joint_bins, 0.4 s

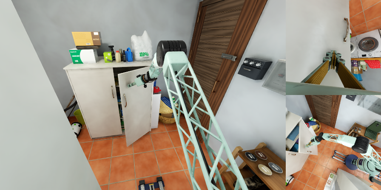R joints 2 56 73 83 40 -112, 1183 182 1144, 58 62 -53, -72 69 1, 0. Torso joints 221. Camera 69 197 1675, 85 -13 -51, -15 -99 0

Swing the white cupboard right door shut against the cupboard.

116 148 92 153 107 133 0 128
